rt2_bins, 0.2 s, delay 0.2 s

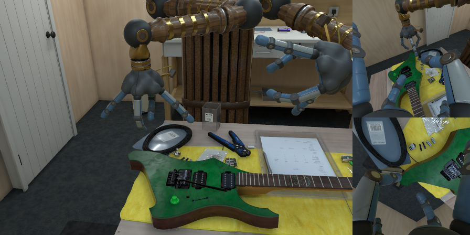R 631 -184 1068, 2 1 -100, 100 -5 2, 61, tips 0 -47 179, 146 0 157, 0 34 179, -146 0 157. L 716 189 1246, -22 -90 -37, -87 1 49, 60, tips 0 46 179, 146 0 157, 0 -34 179, -146 0 157. Camera 1503 80 1532, -88 -17 -45, -17 99 -4

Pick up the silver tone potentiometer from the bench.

0 119 143 115 128 130 129 216 128 133 128 128 128 128 128 127 128 128 128 128 142 130 122 105 139 134 205 128 130 128 127 128 128 128 131 127 129 128 128
